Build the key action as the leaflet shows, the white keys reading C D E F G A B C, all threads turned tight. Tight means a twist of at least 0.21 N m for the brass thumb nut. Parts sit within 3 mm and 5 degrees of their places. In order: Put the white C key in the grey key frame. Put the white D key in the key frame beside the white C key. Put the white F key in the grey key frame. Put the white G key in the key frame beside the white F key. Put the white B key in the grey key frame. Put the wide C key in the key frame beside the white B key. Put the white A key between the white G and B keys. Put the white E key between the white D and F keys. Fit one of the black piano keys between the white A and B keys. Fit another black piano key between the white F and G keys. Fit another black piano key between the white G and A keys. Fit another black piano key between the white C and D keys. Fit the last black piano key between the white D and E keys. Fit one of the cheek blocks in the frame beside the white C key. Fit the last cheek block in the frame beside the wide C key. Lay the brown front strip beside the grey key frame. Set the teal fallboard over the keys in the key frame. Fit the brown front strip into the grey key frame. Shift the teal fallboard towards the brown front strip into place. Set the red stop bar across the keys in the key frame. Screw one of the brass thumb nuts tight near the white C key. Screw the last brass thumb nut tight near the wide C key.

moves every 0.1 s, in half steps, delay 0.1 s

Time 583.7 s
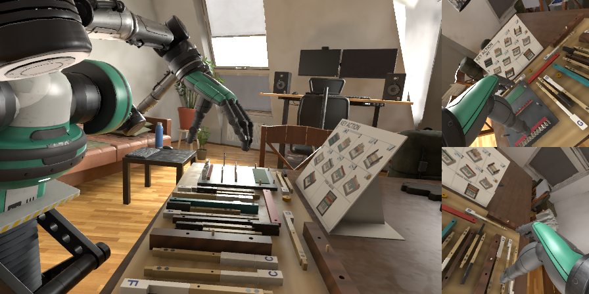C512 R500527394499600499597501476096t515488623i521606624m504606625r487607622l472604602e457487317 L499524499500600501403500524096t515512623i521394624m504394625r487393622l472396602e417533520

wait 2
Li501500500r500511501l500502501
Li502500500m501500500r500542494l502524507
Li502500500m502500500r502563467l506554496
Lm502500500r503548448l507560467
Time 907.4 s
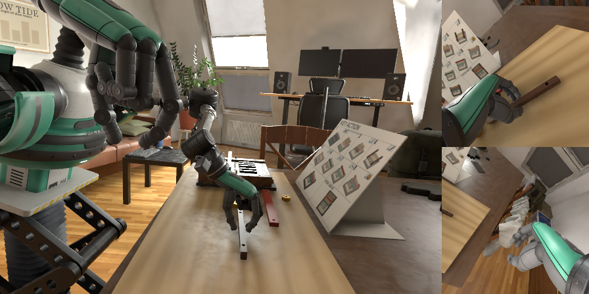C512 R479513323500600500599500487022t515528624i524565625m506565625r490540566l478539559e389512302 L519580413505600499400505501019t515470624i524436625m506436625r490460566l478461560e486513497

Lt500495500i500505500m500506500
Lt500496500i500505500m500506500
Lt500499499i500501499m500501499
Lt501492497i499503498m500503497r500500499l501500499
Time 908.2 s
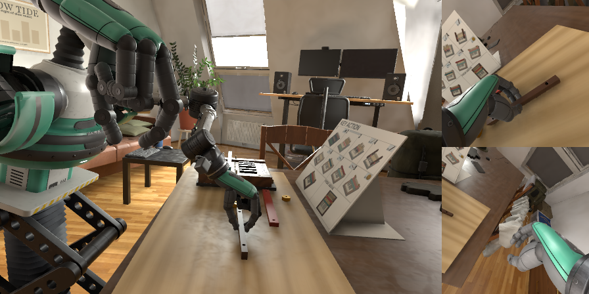C512 R479513323500600500599500487022t515528624i524565625m506565625r490540566l478539559e389512302 L519580413505600499400505501008t515465624i523441625m506442625r490460564l479461557e486513497

L501442502r500500497l500500498e498468504
L501412504r500500497l500500498e496454511
L508400525e491450532
L519412558t501484494r500499497l500499498e482462561
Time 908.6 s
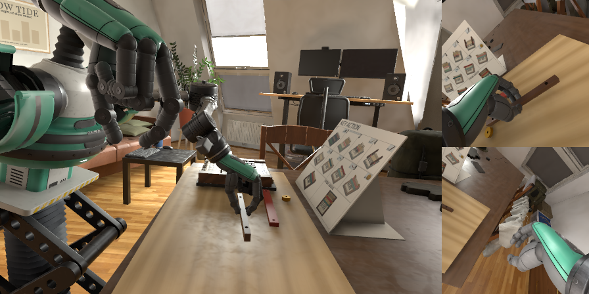C512 R479513323500600500599500487022t515528624i524565625m506565625r490540566l478539559e389511302 L519567414506600498400506501008t515465624i523441625m506442625r490460560l479461554e486508499

L531440593e470474590
L538472616e459490605
L541492629r500499498l500499498e449504606
R500498500 L542498633e438506608
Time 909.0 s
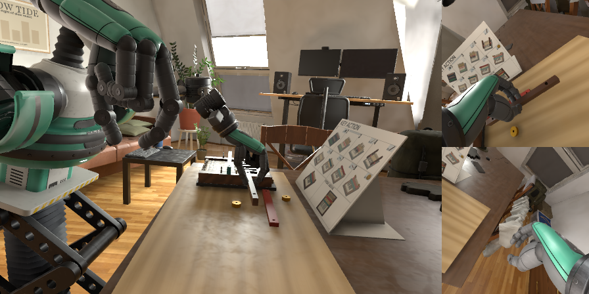C512 R479513323500600500599500487022t515528624i524565625m506565625r490540566l478539559e389512302 L525557433505600499400505501008t515464623i523441625m506442625r490459558l479460553e480502514

L542498633
L542500633501502502500r499498499
L542500633
L543498635
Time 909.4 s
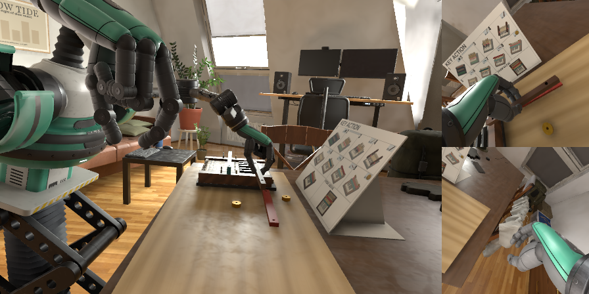C512 R479513323500600500599500487022t515528624i524565625m506565625r490540566l478539559e389512302 L533557460505600499400505502008t515464623i523441625m506442625r490458556l478459551e467505534

L543498635
L543500635e439504543
L544500632
L544498632
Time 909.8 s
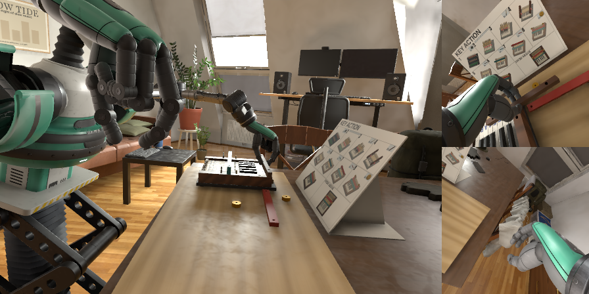C512 R479513323500600500599500487022t515528624i524565625m506565625r490540566l478539559e389511302 L542557487504600499400504502008t515464623i523441625m506442625r490457556l478459551e454507546

L541500629502500499500
L541498623
L535506607
L527520585
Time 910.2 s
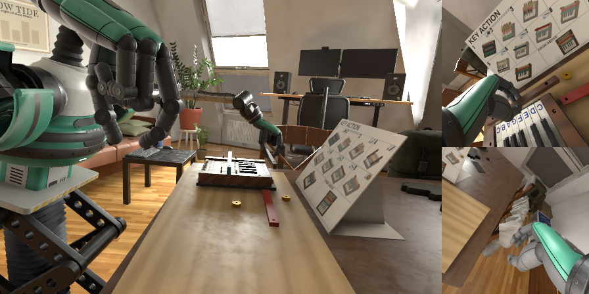C512 R479513323500600500599500487022t515528624i524565625m506565625r490540566l478539559e388511302 L550557513505600500400505502008t515464623i523441625m506442625r490457556l478459551e446508550

L516530555
L508534525
L502526506
L499514498
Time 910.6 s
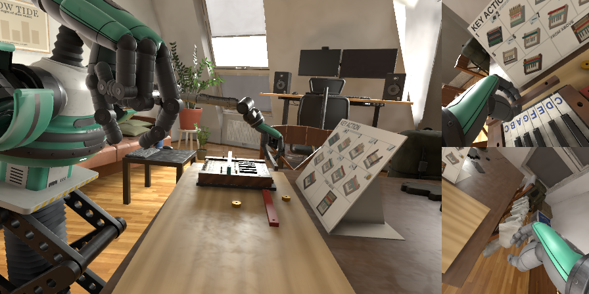C512 R479513323500600500599500487022t515528624i524565625m506565625r490540566l478539559e388511302 L553563523505600500400505502008t515464623i523441625m506442625r490457556l478459551e446509550

hold
hold
hold
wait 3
L500498497
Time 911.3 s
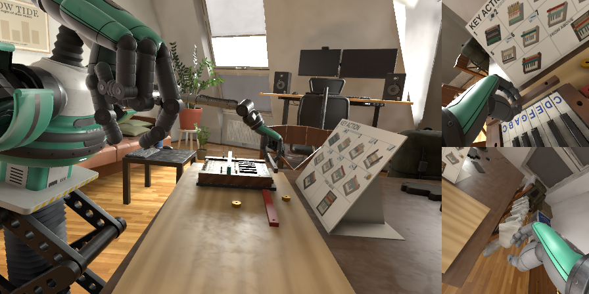C512 R479513323500600500599500487022t515528624i524565625m506565625r490540566l478539559e388511302 L552564523505600500400505502008t515464623i523441625m506442625r490457556l478459551e446510550

hold
Lt500484495i499509497m500508497l500499500
hold
hold
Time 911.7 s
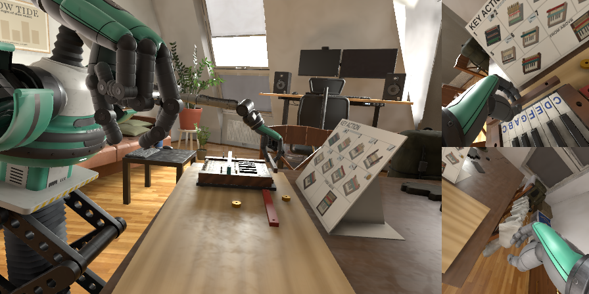C512 R479513323500600500599500487022t515528624i524565625m506565625r490540566l478539559e388511302 L552564522505600500400505502008t514465624i523442625m506441625r490457556l478458551e446510550

L503506503496502501500
L504512505494504502500
L504518505496506501500
L503520503497504500500
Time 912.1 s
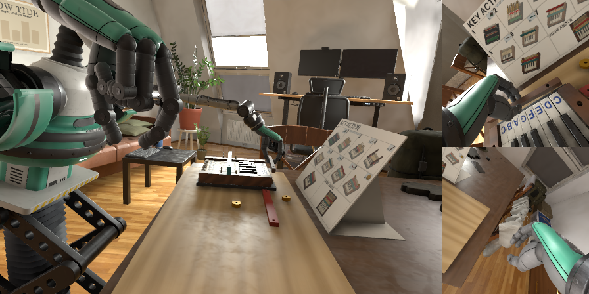C512 R479513323500600500599500487022t515528624i524565625m506565625r490540566l478539559e388511302 L553565523504600498400504504008t514465624i523442625m506441625r490457556l478458551e446510550

L500520503
L498520501
L496518501
L496516501
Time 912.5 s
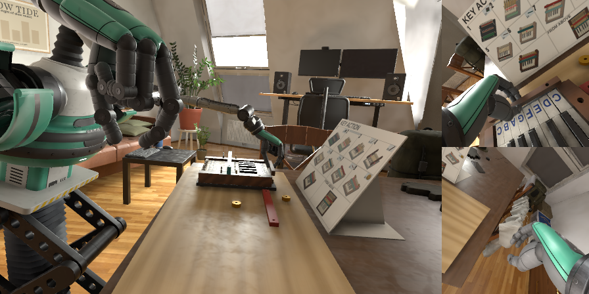C512 R479513323500600500599500487022t515528624i524565625m506565625r490540566l478539559e388511302 L553569523504600496400504505008t514465624i523442625m506441625r490457556l478458551e447511550

L496510501
Lt502484494i499508498
hold
hold
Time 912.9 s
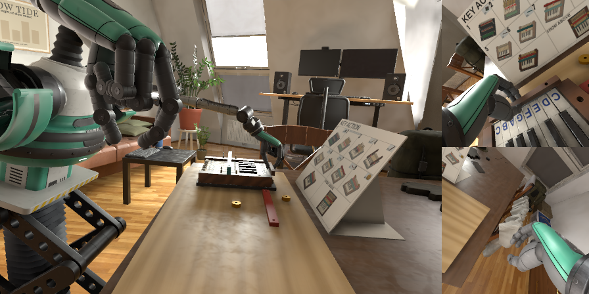C512 R479513323500600500599500487022t515528624i524565625m506565625r490540566l478539559e388511302 L553570523505600496400505505008t514464624i524441625m506441626r490457556l478458551e446511550

L497504500
L497498500t502486495i498509496m499511495
L498498501501498502500
L501496502501494502500
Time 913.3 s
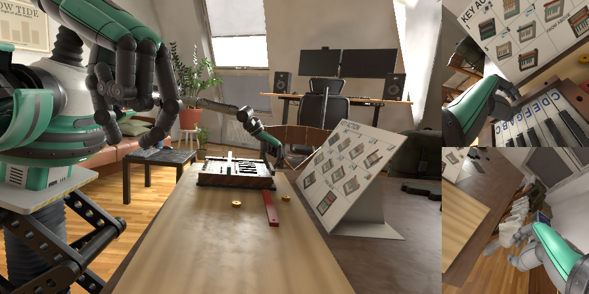C512 R479513323500600500599500487022t515528624i524565625m506565625r490540566l478539559e388511302 L553570523504600497400504505008t514464624i524441625m506441626r490457556l478458551e446511550

L501496502501494502500
L502496499501494502500
L501498502503494500500
L501498502503494500500
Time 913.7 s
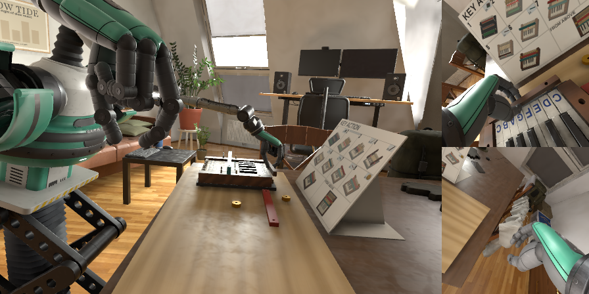C512 R479513323500600500599500487022t515528624i524565625m506565625r490540566l478539559e388511302 L553570523503600498400503501008t514464624i523442625m506441625r490457556l478458551e447511550

hold
L500498497500498500500
Lt503484494i499508497m500509496
hold
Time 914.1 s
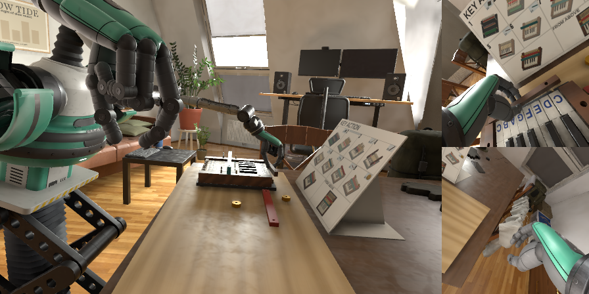C512 R479513323500600500599500487022t515528624i524565625m506565625r490540566l478539559e388511302 L553569523503600499400503498008t514464624i523442625m506441625r490457556l478458551e447511549

hold
L500500500503500500500
L499502498504502499500
L497504497507502499500
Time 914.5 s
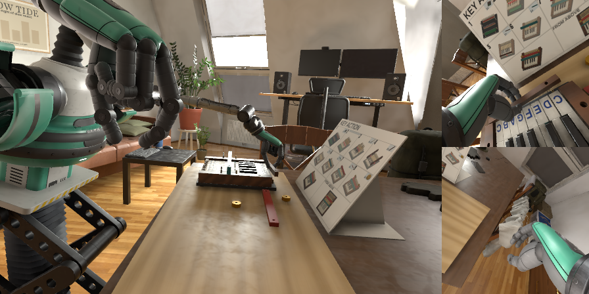C512 R479513323500600500599500487022t515528624i524565625m506565625r490540566l478539559e388511302 L553570523503600500400503498008t515464624i524442625m506441625r490457556l478458551e447511549

L497504497507502499500
L497506497507502499500
L497506497504502499500
L497506497503502500500
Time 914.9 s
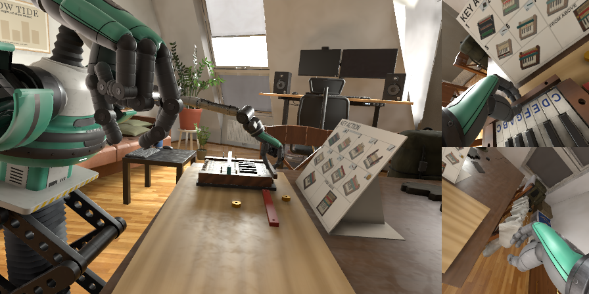C512 R479513323500600500599500487022t515528624i524565625m506565625r490540566l478539559e388511302 L553571523504600504400504500008t515464624i524442625m506441625r490457556l478458551e447511549

hold
hold
hold
L498500501502500499500
L498500501504502499500
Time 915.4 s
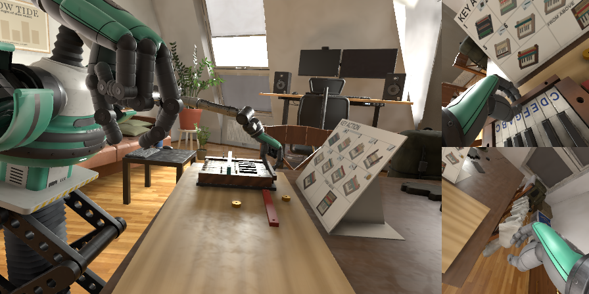C512 R479513323500600500599500487022t515528624i524565625m506565625r490540566l478539559e388511302 L553571523504600505400504501008t515464624i524442625m506441625r490457556l478458551e448511549

L498502501
L500504500501502502500
hold
L498504501
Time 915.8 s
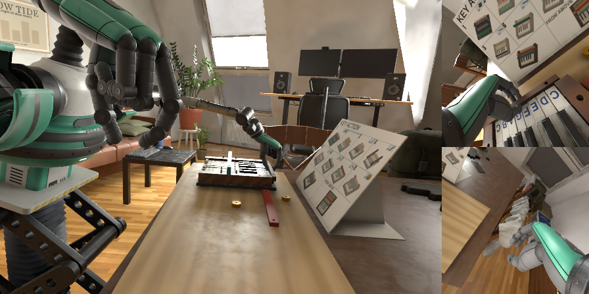C512 R479513323500600500599500487022t515528624i524565625m506565625r490540566l478539559e388511302 L552572523504600507400504502008t515464624i524442625m506441625r490457556l478458551e448511549

hold
L502502499
hold
L501502502
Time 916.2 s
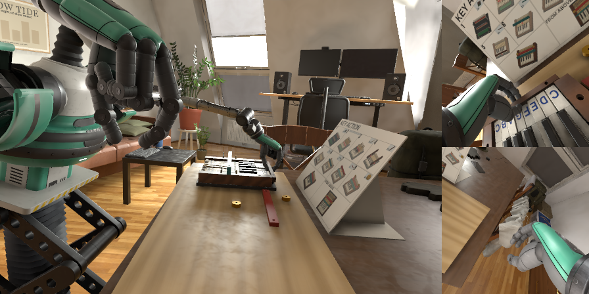C512 R479513323500600500599500487022t515528624i524565625m506565625r490540566l478539559e388511302 L553572523504600507400504502008t515464624i524442625m506441625r490457556l478458551e448511549

hold
L497500500
L497500497
L499502498
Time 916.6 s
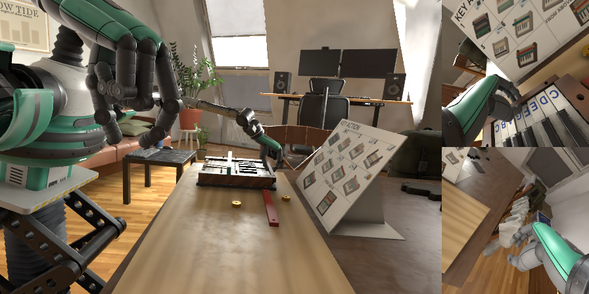C512 R479513323500600500599500487022t515528624i524565625m506565625r490540566l478539559e388511302 L552573523504600507400504502008t515464624i524442625m506441625r490457556l478458551e448511549

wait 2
Lt501492498i499504499m500505498
Lt500501500i500501500m500501500
Li500499500m500499500
Lt500502500i500499500m500499500
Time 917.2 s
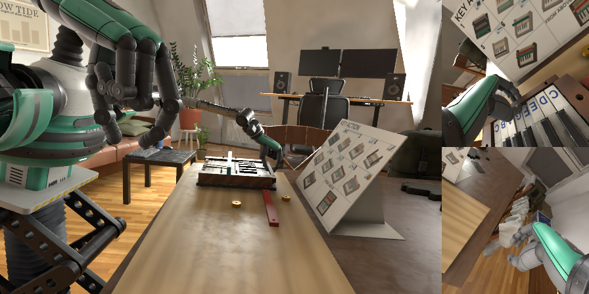C512 R479513323500600500599500487022t515528624i524565625m506565625r490540566l478539559e388511302 L552573523504600507400504502009t515465624i524441625m506441626r490457556l478458551e448511549

Li500498500m500498500
Lm500499499
Lt500502500i500500499
hold
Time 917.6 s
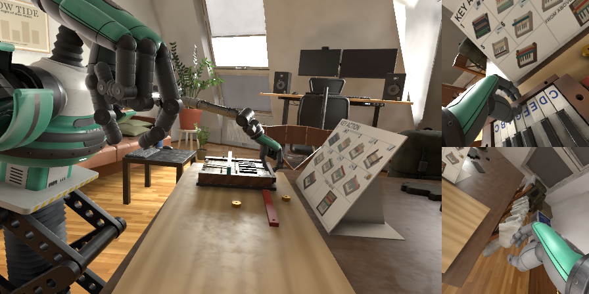C512 R479513323500600500599500487022t515528624i524565625m506565625r490540566l478539559e388511302 L552573523504600507400504502012t515465623i524438625m506438626r490457556l478458551e448511549

Lt500503501
hold
Lt500503501
Lt500506501i500498501m500498501
L500492500t500507501
L498480501m500499500
L501462502
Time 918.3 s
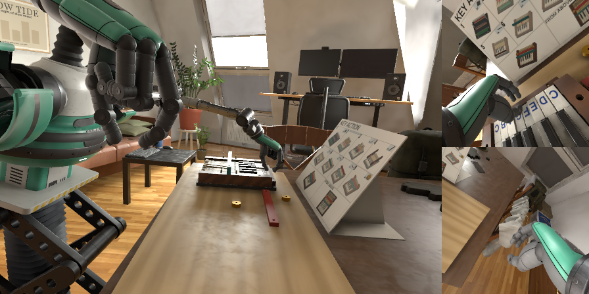C512 R479513323500600500599500487022t515528624i524565625m506565625r490540566l478539559e388511302 L552573523504600507400504502016t515469624i524438625m506437626r490457556l478458551e448511549

L498450501t500499500
L487432501t500498500m500498500r500501502l500501501
L467426502499500498500i500499500r501503504l501502505
L432446504r500501505l500501503
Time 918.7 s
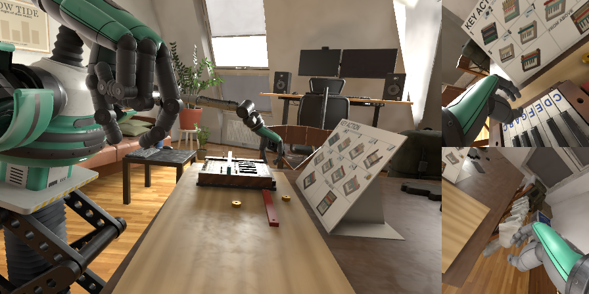C512 R479513323500600500599500487022t515528624i524565625m506565625r490540566l478539559e388511302 L552563523504600507400504502019t515471624i524437625m506437625r490457556l478458551e446510550

L403478505496502501500t500501500i500499500r500501503l501501505
L383500506493502501500t500501500r500500502l500500503
L381506506r500500502
L386508507494500500500r500500502l500500502e388506515
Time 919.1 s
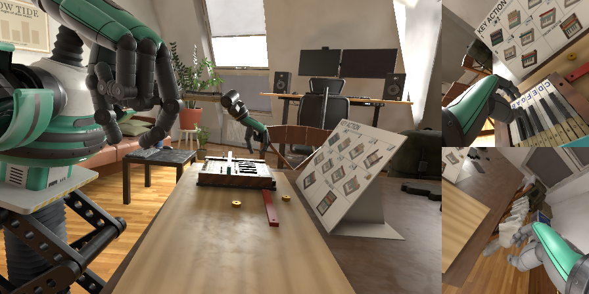C512 R479513323500600500599500487022t515528624i524565625m506565625r490540566l478539559e388511302 L535556524505600504400505503020t515471624i524436625m506435625r490459561l478460557e430509556

L402508503r500500502
L429510501494500502500r500500502
L456510501r500500502l501501501
L480508502r500500502
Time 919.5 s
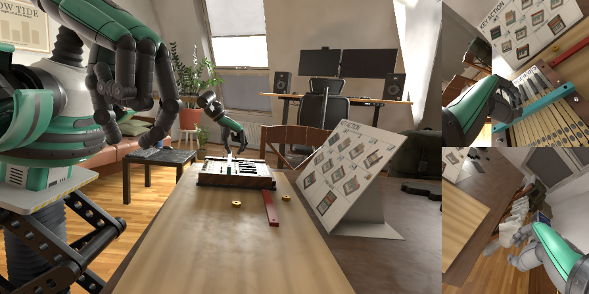C512 R479513323500600500599500487022t515528624i524565625m506565625r490540566l478539559e388511302 L515558524506600502400506502020t515471624i524436625m506435625r490459564l478460559e410510557

L493504501
Lr500501501
hold
hold
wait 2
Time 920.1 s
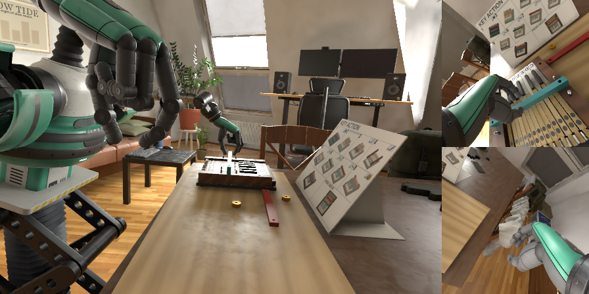C512 R479513323500600500599500487022t515528624i524565625m506565625r490540566l478539559e388511302 L512559524505600501400505502020t515471624i524436625m506435625r490460566l479461559e407510557

hold
L500500503
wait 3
L499512498
L499524498
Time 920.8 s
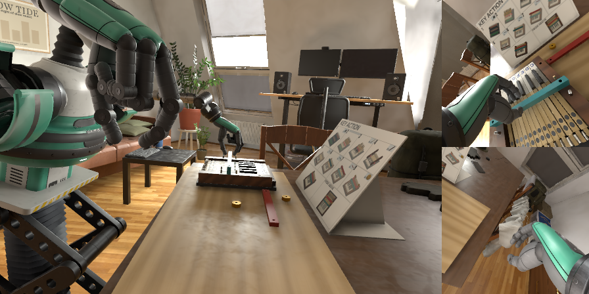C512 R479513323500600500599500487022t515528624i524565625m506565625r490540566l478539559e388511302 L512559525505600501400505502020t515471624i524436625m506435625r490460566l479461559e407510557

L499530498
L500528500
L500518500
hold
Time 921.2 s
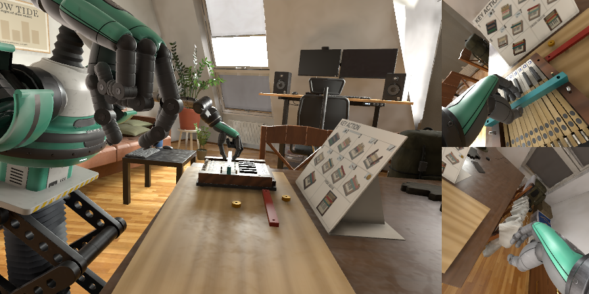C512 R479513323500600500599500487022t515528624i524565625m506565625r490540566l478539559e388511302 L512564524505600501400505502020t515471624i524436625m506435625r490460566l479461559e408509557

hold
Lt500498500i500503500m500503500
Lt500495500i500505500m500505500
Li500505500m500505500
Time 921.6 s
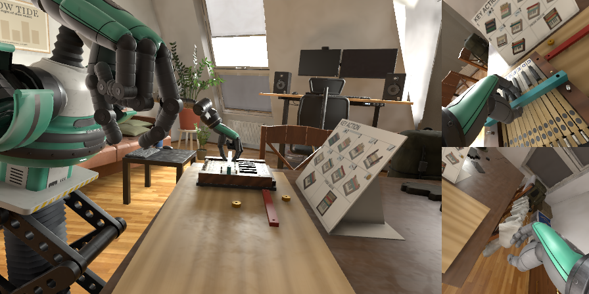C512 R479513323500600500599500487022t515528624i524565625m506565625r490540566l478539559e388511302 L512565524505600501400505502018t515470624i524438625m506437625r490460566l479461559e408509557

Lt500496500i499506500m500505500
Lt500501500i499501500m500505500
Lt501496499i499502499m500502499
Lt502488497i499505498m499503498r500499498l500500498
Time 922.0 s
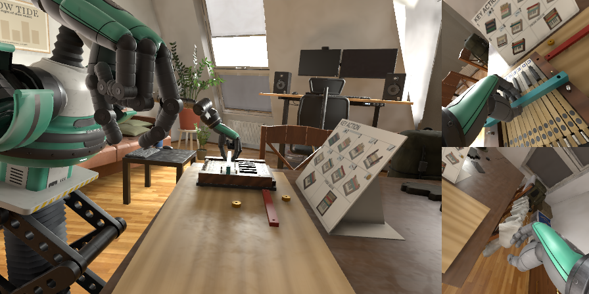C512 R479513323500600500599500487022t515528624i524565625m506565625r490540566l478539559e388511302 L512565524505600501400505502012t515469625i524441626m507442626r490460566l479461559e408509557

Lt502481493i499508497m499506496r500500497
Lt502481493i499509497m499508496r500500497l501500497
Li498510497m500509496r500500497
L500496500r500500497l501499498
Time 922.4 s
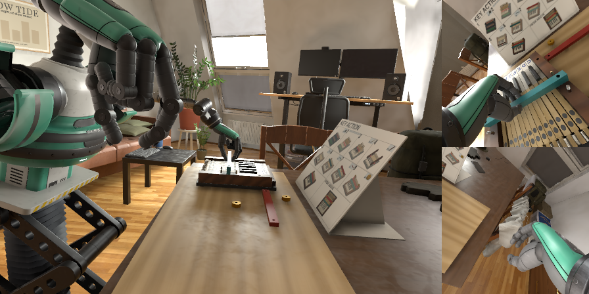C512 R479513323500600500599500487022t515528624i524565625m506565625r490540566l478539559e388511302 L512565524505600501400505502009t515465624i524442625m506441625r490460563l479461557e408509557

L500484500t501483494r500500497l501499498
L503472500r500500497l500500498
L513468499l500500498
L526474499r500499497l500500498
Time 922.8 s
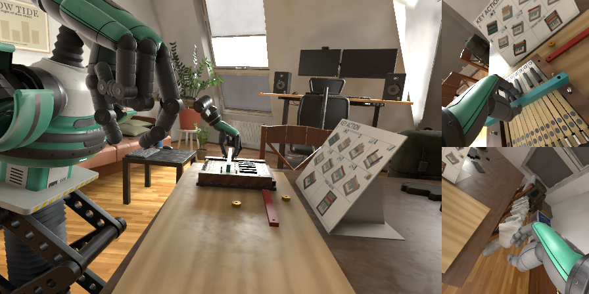C512 R479513323500600500599500487022t515528624i524565625m506565625r490540566l478539559e388511302 L513562524505600501400505502009t515465624i523442626m507441625r490460559l479460554e408509557

L531486499
L531496499l500499498
L520500501
L508498501r499499499l500499499
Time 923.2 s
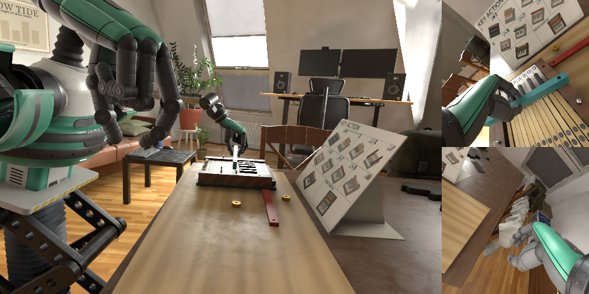C512 R479513323500600500599500487022t515528624i524565625m506565625r490540566l478539559e388511302 L519559524505600501400505502009t515465624i523442626m507441625r490459557l479459552e413509557

hold
hold
Lr500498499l500499500
L500502500499500498500
L500504500496498498500
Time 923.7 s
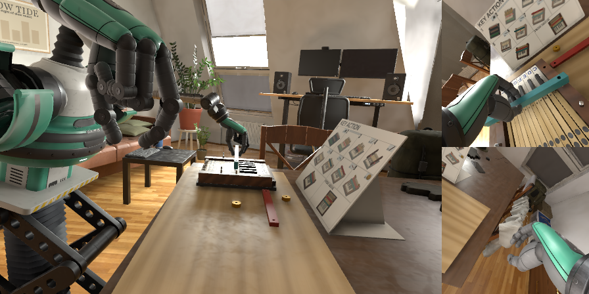C512 R479513323500600500599500487022t515528624i524565625m506565625r490540566l478539559e388511302 L519559524505600501400505502009t515465624i523442626m507441625r490458556l478458551e414509557

L500506500496498498500
L500508500496498498500
L500512500496498498500
L500512500
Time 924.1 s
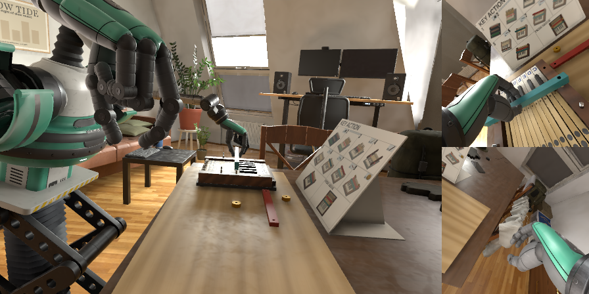C512 R479513323500600500599500487022t515528624i524565625m506565625r490540566l478539559e388511302 L519561524506600498400506501009t515465624i523442626m507441625r490457556l478458551e414509557

L500512500
L500510500
L500512500
L500512500
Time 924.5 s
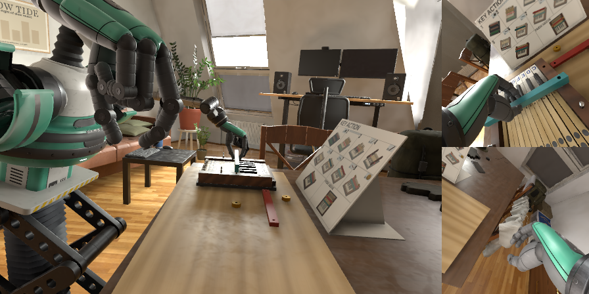C512 R479513323500600500599500487022t515528624i524565625m506565625r490540566l478539559e388511302 L519563524507600497400507501009t515465624i523442626m507441625r490457556l478458551e414509557

L500508500
hold
hold
L499500498
Lt501484494
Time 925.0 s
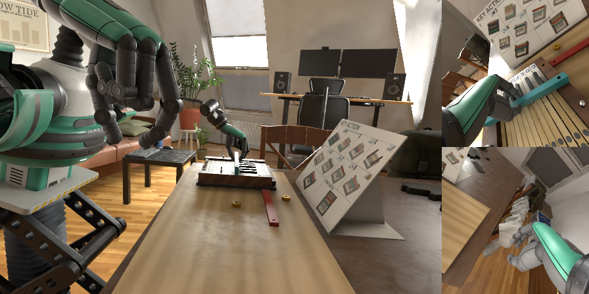C512 R479513323500600500599500487022t515528624i524565625m506565625r490540566l478539559e388511302 L519565524507600497400507500009t515465624i523442626m507441625r490457556l478458551e414509557

Lt500492498i500504499m499504499
Lt501500500i500499500m500499500
Lt500501500
Lt500501500i499498500m500498500
Lt500502500i500498500m500498500
Lt500503500i500497500m500497500
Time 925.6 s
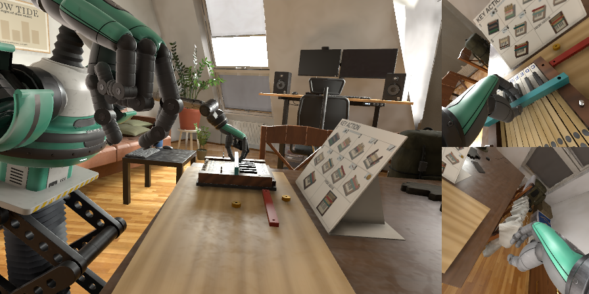C512 R479513323500600500599500487022t515528624i524565625m506565625r490540566l478539559e388511302 L519565524507600497400507501013t514468624i523440626m507440626r490457556l478458551e414509557

Lt500509500i500490500m500492500r500501502l500500502
Lt500507500i500492500r500502506l501502505
Lr500502504l501503505
Lt501501500r500503504l501502504
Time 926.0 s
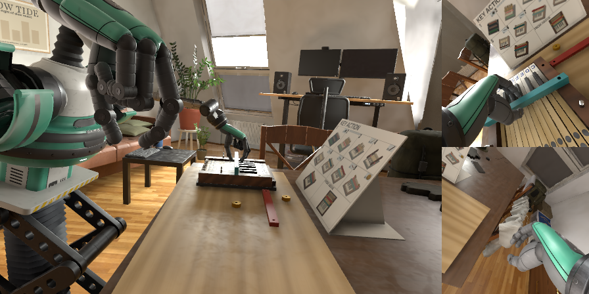C512 R479513323500600500599500487022t515528624i524565625m506565625r490540566l478539559e388511302 L519565524507600497400507501028t514475624i523432626m506432626r490458558l478459553e414509557

Lr500502504l500500503
Ll500500502
Ll500500502
Lr500499501
